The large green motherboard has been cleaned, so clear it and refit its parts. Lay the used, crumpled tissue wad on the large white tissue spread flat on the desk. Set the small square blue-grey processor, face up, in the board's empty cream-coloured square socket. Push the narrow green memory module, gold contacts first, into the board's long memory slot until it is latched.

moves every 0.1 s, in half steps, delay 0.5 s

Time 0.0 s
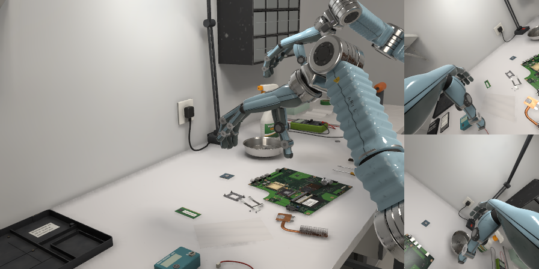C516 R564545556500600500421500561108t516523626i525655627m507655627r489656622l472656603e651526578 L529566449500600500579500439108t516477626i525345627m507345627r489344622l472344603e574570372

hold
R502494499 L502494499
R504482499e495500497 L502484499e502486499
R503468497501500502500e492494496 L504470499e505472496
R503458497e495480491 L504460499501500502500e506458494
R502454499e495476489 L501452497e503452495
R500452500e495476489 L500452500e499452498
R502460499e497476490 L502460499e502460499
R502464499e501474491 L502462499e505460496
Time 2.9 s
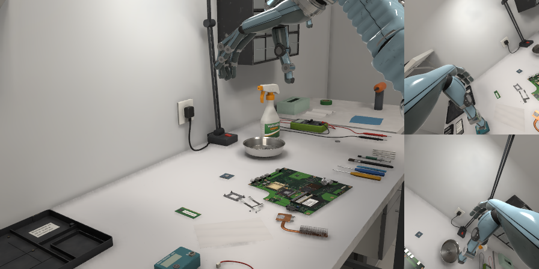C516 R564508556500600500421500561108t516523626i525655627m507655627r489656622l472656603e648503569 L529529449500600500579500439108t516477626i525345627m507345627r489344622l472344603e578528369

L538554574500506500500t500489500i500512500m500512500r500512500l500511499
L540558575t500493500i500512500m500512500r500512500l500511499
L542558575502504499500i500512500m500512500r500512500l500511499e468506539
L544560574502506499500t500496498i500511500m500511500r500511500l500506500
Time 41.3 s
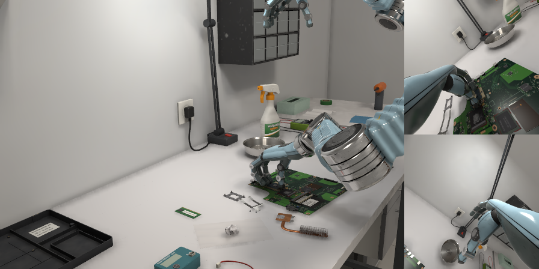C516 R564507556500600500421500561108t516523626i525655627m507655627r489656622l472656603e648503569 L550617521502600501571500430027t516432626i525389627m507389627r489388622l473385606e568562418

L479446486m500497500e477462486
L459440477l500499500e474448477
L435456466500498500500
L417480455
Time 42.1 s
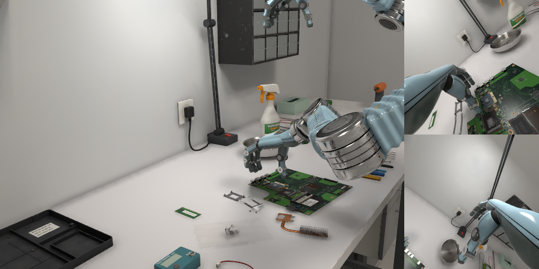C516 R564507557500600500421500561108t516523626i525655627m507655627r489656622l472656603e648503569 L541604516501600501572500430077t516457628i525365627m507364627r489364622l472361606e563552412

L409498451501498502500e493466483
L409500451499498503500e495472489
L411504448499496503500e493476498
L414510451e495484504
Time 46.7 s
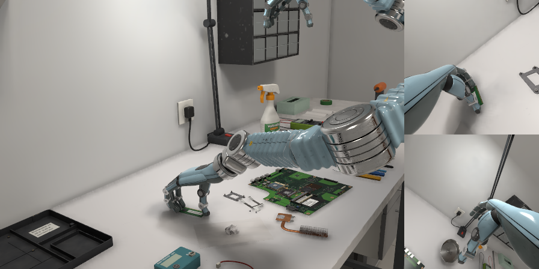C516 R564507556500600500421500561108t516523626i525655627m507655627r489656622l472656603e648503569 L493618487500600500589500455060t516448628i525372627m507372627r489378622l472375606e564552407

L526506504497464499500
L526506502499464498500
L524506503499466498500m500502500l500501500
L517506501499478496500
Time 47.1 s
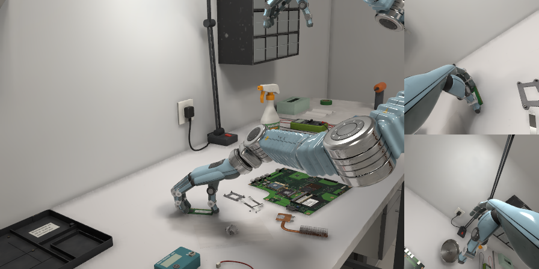C516 R564507556500600500421500561108t516523626i525655627m507655627r489656622l472656603e648503569 L499618488499600500599501486058t516447628i525373627m507372627r489378622l472375606e566558412

hold
Lt500499500
hold
L504504499
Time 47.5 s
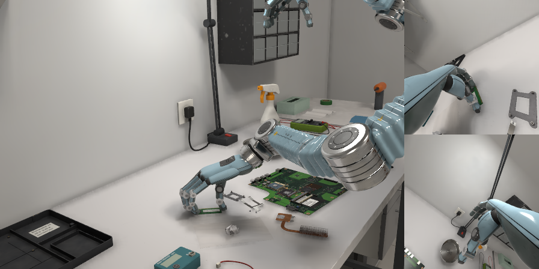C516 R564507556500600500421500561108t516523626i525655627m507655627r489656622l472656603e648503569 L504618489499600500599501511058t516447628i525374627m507372627r489378622l472376606e568563421

L504502499t500499500i500501500m500501500
L502496499t500501500i500499500m500499500r500499500l500499500
L502490499t500504500i500496500m500496500r500496500l500496500
L500484500500500500500t500505500i500495500m500495500r500495500l500495500
L500488500t500505500m500498500r500491500l501493500
Ll500494500
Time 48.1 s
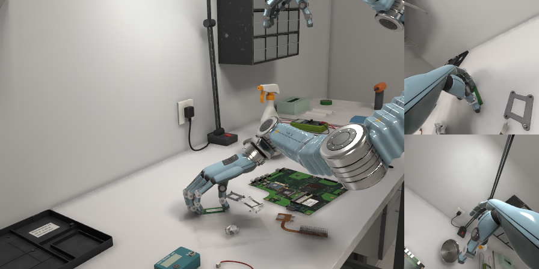C516 R564507556500600500421500561108t516523626i525655627m507655627r489656622l472656603e648503569 L504618489500600500599500513057t516447628i525374627m507372627r489378622l472376606e568564422

Ll500495500
Li500500501
L499498498500502500500t500494500i500507501m500506501r500506500l500506500
L500498500500518500500t500488500i500513501m500512501r500512500l500512500e494488473
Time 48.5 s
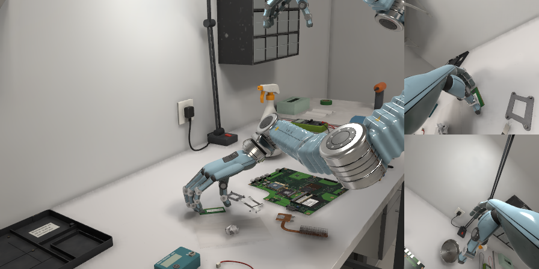C516 R564507556500600500421500561108t516523626i525655627m507655627r489656622l472656603e648503569 L504616489500600500599500513066t516452628i525369627m507368627r489371622l473370606e568563422

L500500500500538500500t500488499i500512500m500512500r500512500l500512500
L502500499500558500500t500488499i500511500m500512500r500511500l500505500
L502500499502572499500t500499500i500501500m500501500r500506500l500505500
L502500499502578499500t500498500i500502500m500501500r500504500l500504500e491444423
L502498499502576499500t500499500m500501500
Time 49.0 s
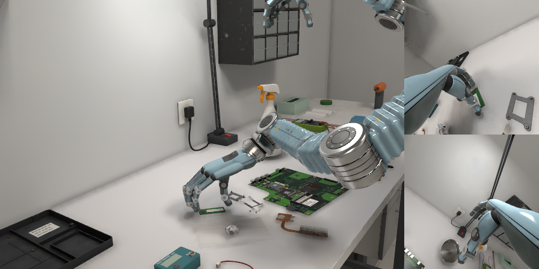C516 R564507557500600500421500561108t516523626i525655627m507655627r489656622l472656603e648503569 L504616489500600500599500510061t516450628i525373628m507372627r489372622l472370606e567562419

L502496499502566499500t500497500i500503500
L501498502502556499500
L501498502502550499500t500498500m500502500
L500496500502538499500t500499500m500501500
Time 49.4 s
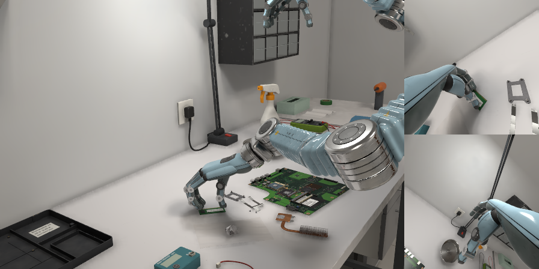C516 R564507556500600500421500561108t516523626i525655627m507655627r489656622l472656603e648503569 L504616489501600499593499464039t516439627i525383628m507383627r489385622l472381606e566553403

L497496497502524499500m500501500
L497498499500518500500i500502500
L495498497498516501500
L497498499500518500500
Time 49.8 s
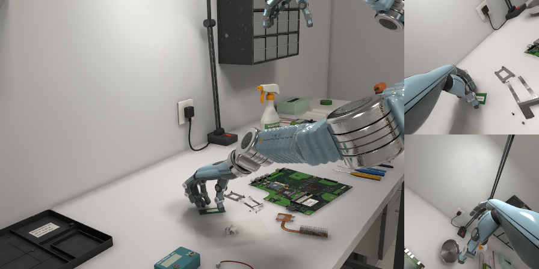C516 R564507556500600500421500561108t516523626i525655627m507655627r489656622l472656603e648503569 L505616489501600499565499424035t516437627i525386628m507385627r489386622l472383606e561540400

L503498501502518499500t500501500
L502498499500518500500t500500499m500501500
L500500500500520500500
L500500500500526500500t500499500
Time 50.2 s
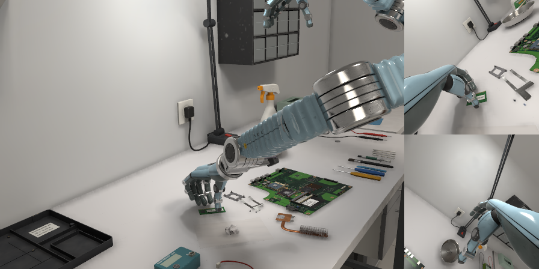C516 R564507556500600500421500561108t516523626i525655627m507655627r489656622l472656603e648503569 L504616489500600499549499413033t516436627i525387628m507386628r489386622l472383606e558532403

L500500500500534500500i500499500
L503500501500530500500
L503500501501514502500
L500498500
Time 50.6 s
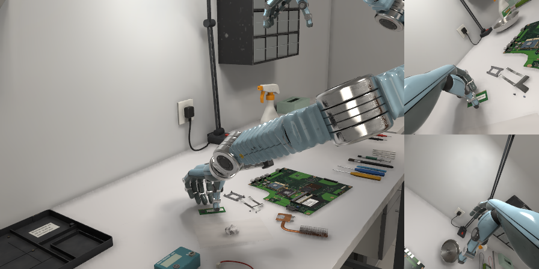C516 R564507556500600500421500561108t516523626i525655627m507655627r489656622l472656603e648503569 L504616489501600499534499406032t516436627i525388628m507386628r489386622l472383606e560540403

hold
hold
L499504498
L498510494
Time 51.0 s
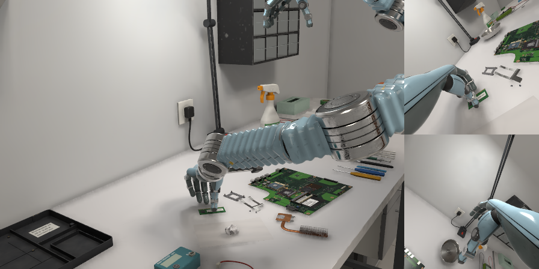C516 R564508557500600500421500561108t516523626i525655627m507655627r489656622l472656603e648503569 L504616489500600500516500401032t516436627i525387628m507387628r489386622l472383606e561545407

L498512494
L499512498
L500508500
L500506500
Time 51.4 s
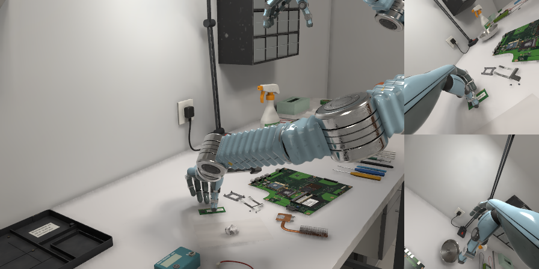C516 R564507556500600500421500561108t516523626i525655627m507655627r489656622l472656603e648503569 L504616489500600500516500401032t516436627i525387628m507387628r489386622l472383606e561545407

Li500499500
hold
hold
Lt500496499i500505500m500505500r500505500l500505500
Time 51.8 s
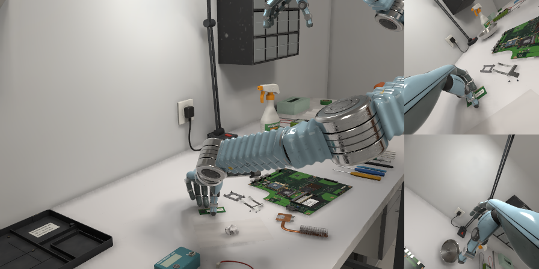C516 R564507556500600500421500561108t516523626i525655627m507655627r489656622l472656603e648503569 L504618488500600500516500401032t516436627i525387628m507387628r489386622l472383606e561547408

hold
Lm500505500r500505500l500505500
Lt500496502i500505501m500505500r500505500l500505500
Lt500496500i500505501m500505500r500505500l500505500
L501504497t500498502i500501501m499500500r500505500l500505500
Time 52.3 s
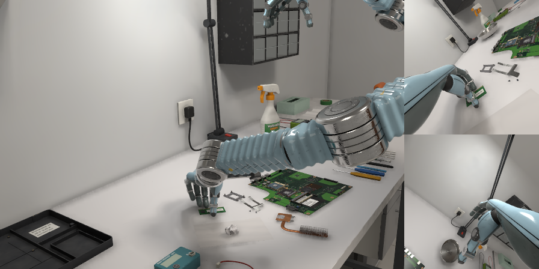C516 R564507556500600500421500561108t516523626i525655627m507655627r489656622l472656603e648503569 L504618488500600500516500401031t516435627i525388627m507388627r489387622l472384606e561547408

Lt500497499i499501500m500501500r500504500l500504500
Lt500496498i499501499m500501499
Lt500496498
hold
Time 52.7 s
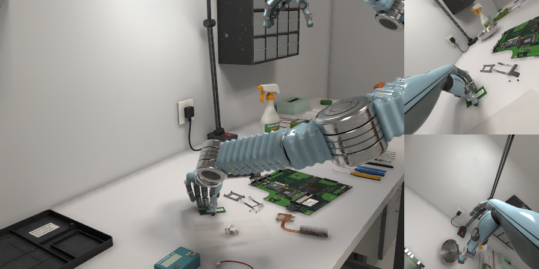C516 R564507556500600500421500561108t516523626i525655627m507655627r489656622l472656603e648503569 L504618488500600500516500401022t516431628i525393628m507393628r489394622l472391606e561547408

Lt500497500i500502500
L502506499m500502500
Lt500497500i500502500
Lt500496499
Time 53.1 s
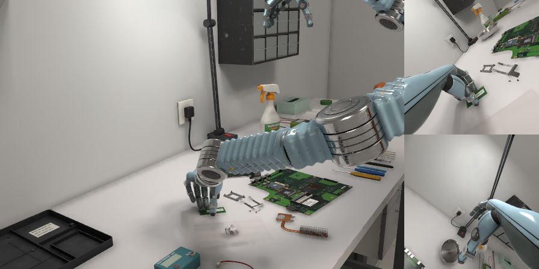C516 R564507556500600500421500561108t516523626i525655627m507655627r489656622l472656603e648503569 L504618488500600500516500401020t516429628i524393627m507392627r489397622l472395606e561547408

Li500503499m500503499
Lt500496499
Lt501496499
hold
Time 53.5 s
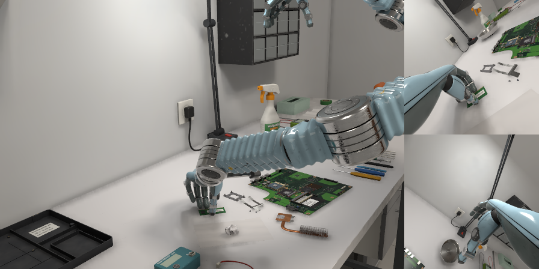C516 R564507556500600500421500561108t516523626i525655627m507655627r489656622l472656603e648503569 L504618488500600500516500401018t516428628i525394627m507393627r489397622l472395606e561547408

L502506499
hold
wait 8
L504492499e496488495
L506474498e493476485
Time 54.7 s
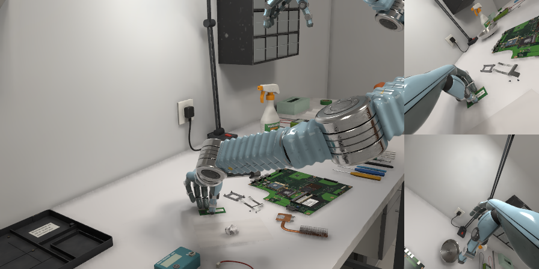C516 R564507556500600500421500561108t516523626i525655627m507655627r489656622l472656603e648503569 L504618488500600500516500401014t516424627i525395627m507394627r489397622l472395606e561547408

L518452503500496500500
L537444505500492500500t500499497i500502500m500502500r500502500l500502500
L553458509500486500500t499503500i500503501m500504501r500505500l500505500
L540484507t499503500i500504501m500504501l500505500
Lt500498501i500504501m500505501r500505500l501505500
L502502499501500497500i500504500m500505500r500504500l501504500
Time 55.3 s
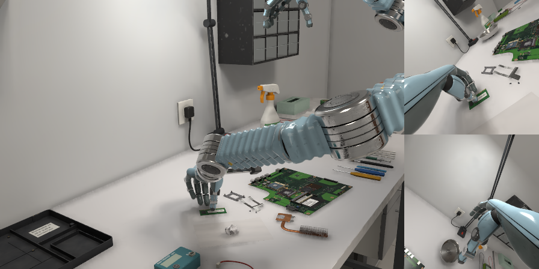C516 R564508556500600500421500561108t516523626i525655627m507655627r489656622l472656603e648503569 L506611488500600499518499402010t517423627i525397626m507395626r489397622l472395606e560542404

Lt500495500i500504500m500505500l500503500
Lt500502500i500504500m500505500
Lt500501500i500497500m500497500r500494500l500495500
L496502499500502500500t500507502i500483500m500483500r500486501l499483500
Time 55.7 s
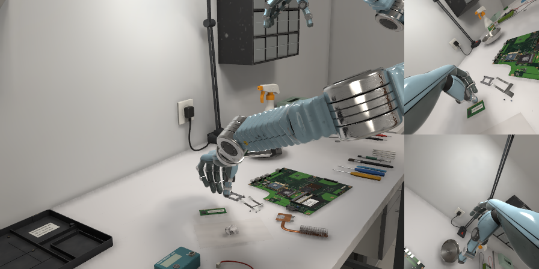C516 R564507556500600500421500561108t516523626i525655627m507655627r489656622l472656603e648503569 L513607489500600499524499403007t516424626i525401627m507400627r489403622l472400606e560534397

L486504496500504500500t500512500i500482500m500482500r500486501l499482500
L479506494503506501500r500487500l500487500
L475510495503508501500
L475516493503510501500t500502499
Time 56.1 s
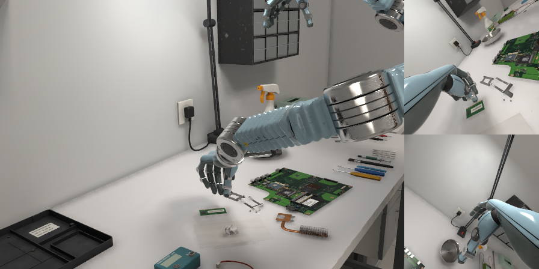C516 R564507556500600500421500561108t516523626i525655627m507655627r489656622l472656603e648503569 L513608489500600500523500403004t516423627i525403627m507403628r489402622l472400606e561535397

L477518493503512501500
L482518495503508501500
L487518498
L495518497500502500500
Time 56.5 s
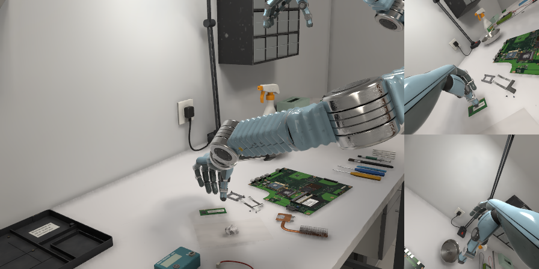C516 R564507556500600500421500561108t516523626i525655627m507655627r489656622l472656603e648503569 L509609488500600501519501402031t516435627i525387627m507387628r489387623l472384607e561539400

L499514498
L500508500
hold
hold
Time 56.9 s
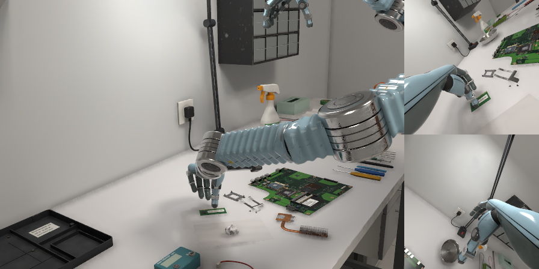C516 R564507556500600500421500561108t516523626i525655627m507655627r489656622l472656603e648503569 L504614487500600503513503401032t516435627i525387627m507387628r489386623l472383607e561545405

hold
hold
L500506500
L500512500
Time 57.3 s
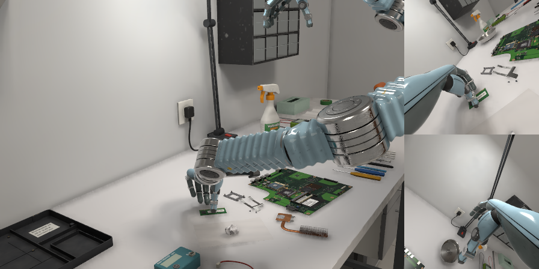C516 R564507556500600500421500561108t516523626i525655627m507655627r489656622l472656603e648503569 L504616487500600503512503401032t516435627i525387627m507387628r489386623l472383607e561547407

L500514500
L499512498
L502508499
L502504499
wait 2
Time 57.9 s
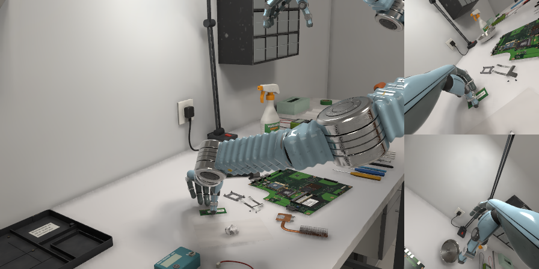C516 R564507556500600500421500561108t516523626i525655627m507655627r489656622l472656603e648503569 L504618487500600503512503401032t516435627i525387627m507387628r489386623l472383607e562548408

L502504499t500495502i500505501m500505500r500505500l500505500
L502506499
Li500505500m500505500r500505500l500505500
L500510500500500500500t500493498i500505500m500505500r500505500l501505500
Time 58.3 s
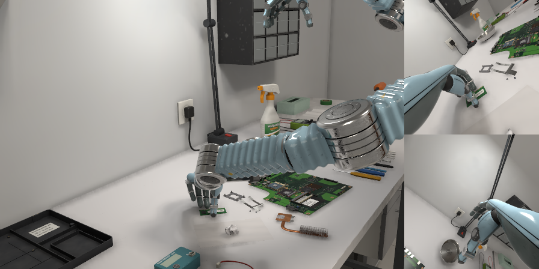C516 R564507556500600500421500561108t516523626i525655627m507655627r489656622l472656603e648503569 L504619487500600503512503401032t516435627i525387627m507387628r489386623l472383607e562549408

Lt500491498i500505500m500505500r500505500l501505500
R498500501 Lt500494499i500505500m500501500r500505500l500505500
L502508499t500500501i500505500r500505500l500505500
Li500501499m500500499r499505500l500505500
Lt501497499i500501499m500502499r499502500l500502500
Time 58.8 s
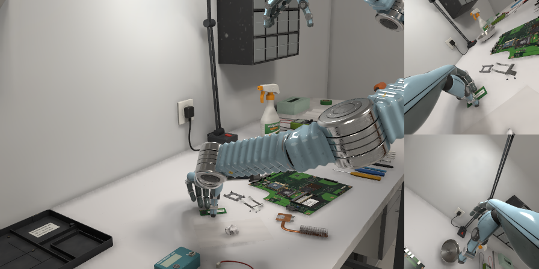C516 R564507556500600500421500561108t516523626i525655627m507655627r489656622l472656603e648503569 L504618487500600502513502401021t516431628i525394628m507393628r489393623l472391607e562548408

Lt501495498i500501499m500502499
Li500502500
R498500501 L503512501t501491496i499507499m500507499r500505500l500505500
hold
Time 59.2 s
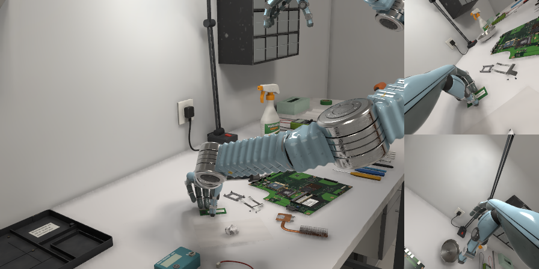C516 R564507556500600500421500561108t516523626i525655627m507655627r489656622l472656603e648503569 L504618487500600503513503401021t515431629i525395628m507393628r489399623l472396607e562548408

Lt500494498i499506500m500506500
R500500500 Li500505499
Lt501493498i500505499
Lt501492498i499505499m499505499
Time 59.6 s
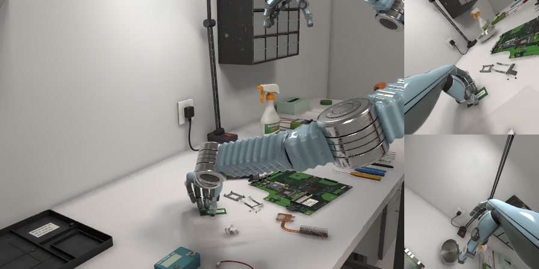C516 R564507556500600500421500561108t516523626i525655627m507655627r489656622l472656603e648503569 L504618487500600502513503401014t516426627i525397627m507395627r488400623l472398607e562548408

hold
hold
hold
hold
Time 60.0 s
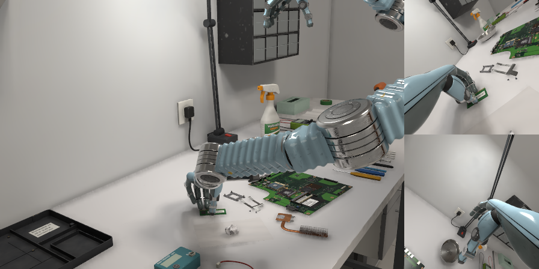C516 R564507556500600500421500561108t516523626i525655627m507655627r489656622l472656603e648503569 L504618488499600503513503401012t516426627i525399627m507396628r488404623l472402607e562549408

L501504497
L501500497
L501494497
L501488497
L502482499
L500480500
L500486500
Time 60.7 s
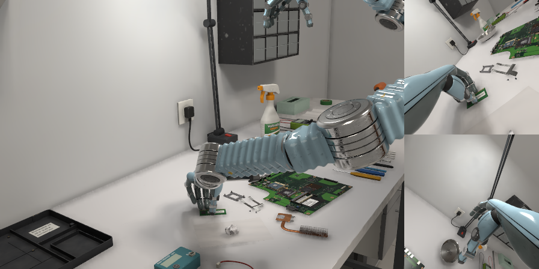C516 R564507557500600500421500561108t516523626i525655627m507655627r489656622l472656603e648503569 L504618487500600503513503401012t516426627i524399628m506396628r488404623l472402607e562549408

hold
hold
L507480502
L518462503500498500500e497466470
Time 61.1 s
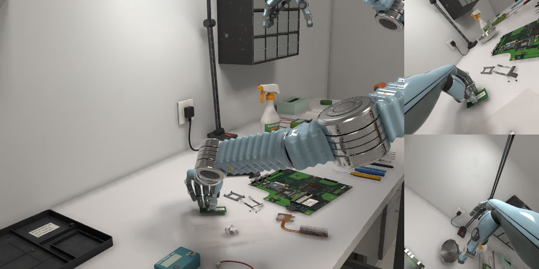C516 R564507556500600500421500561108t516523626i525655627m507655627r489656622l472656603e648503569 L504615487500600503513503401012t516426627i524399628m506396628r488404623l472402607e561547406

L542464508498484501500
L567474513500474500500
L562484512502478499500
L545492509502486499500
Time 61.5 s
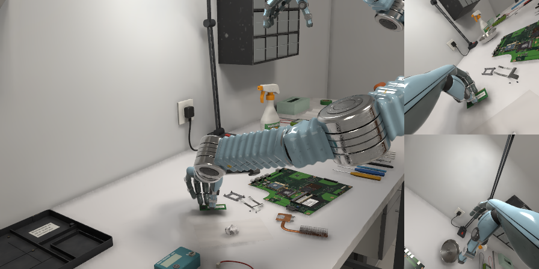C516 R564508557500600500421500561108t516523626i525655627m507655627r489656622l472656603e648503569 L505611487500600503513503401012t516426627i524399628m506396628r488404623l472402607e561545405

L532500509502490499500
L531500505499492498500
L533498504499492498500
L536500508501492497500
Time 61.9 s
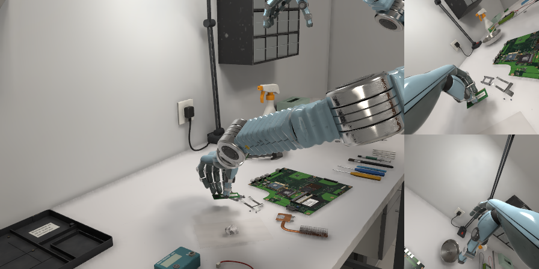C516 R564507556500600500421500561108t516523626i525655627m507655627r489656622l472656603e648503569 L516607489498600502527503404012t516426627i524399628m506396628r488404623l472402607e561532394

L540502508501490497500
L556502512499484498500
L572500515500476500500
L583498516501470502500
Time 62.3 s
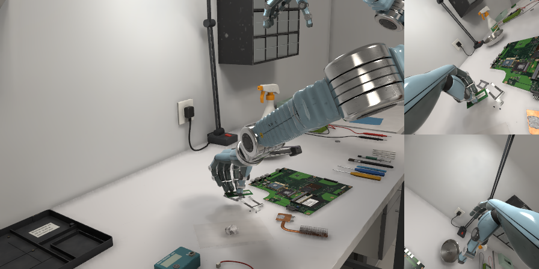C516 R564507557500600500421500561108t516523626i525655627m507655627r489656622l472656603e648503569 L523606490498600502534503406012t516426627i524399628m506396628r488404623l472402607e560525394

L591498518501468502500
L596500518501468502500e533590519
L598504520500468500500e532590536
L587514517500472500500
